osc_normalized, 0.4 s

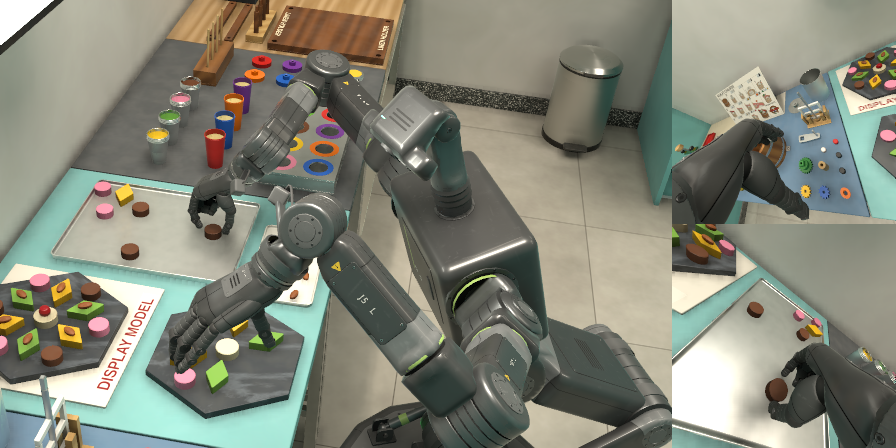R 469 -328 29, 0 0 -100, 86 -50 0, 26, tips 15 18 125, 15 75 125, 6 43 74, -10 40 66, -21 39 60. L 546 287 300, 0 0 -100, -100 0 0, 96, tips 15 12 123, 21 -106 124, 4 -106 125, -13 -107 122, -28 -104 102. Base. Camera 687 1130 1139, -25 -76 -60, -96 26 7

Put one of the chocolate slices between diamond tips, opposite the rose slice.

[-0.001, -0.002, -0.037, 0.000, 0.000, 0.000, 0.66, 0.001, 0.034, 0.001, 0.000, -0.047, 0.000, 0.000, 0.000, 0.000, 0.000, 0.000, 0.000, 0.000, 0.000, 0.000, 0.000, 0.000, 0.000, 0.000, 0.000, 0.000, -1.00, 0.000, 0.000, 0.000, 0.000, 0.000, 0.000, 0.000, 0.000, 0.000, 0.000, 0.000, 0.000, 0.000, 0.000, 0.000, 0.000, 0.000, 0.000]
